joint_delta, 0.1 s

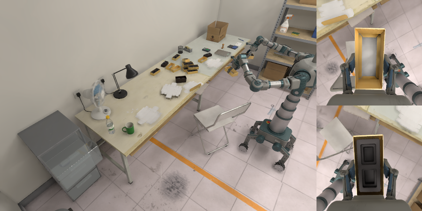R joints 80 40 -58 87 -107 90 12, 624 -217 1069, 35 21 -91, 50 -87 0, 65. L joints 78 40 -55 88 -108 91 11, 621 206 1065, 35 -20 -91, -51 -86 -1, 65. Torso joints 365. Base. Camera 62 2012 2148, 50 -56 -66, -76 -65 -3

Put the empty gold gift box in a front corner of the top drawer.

R500501500500500500499499 L500499500501500501501499 B495544501
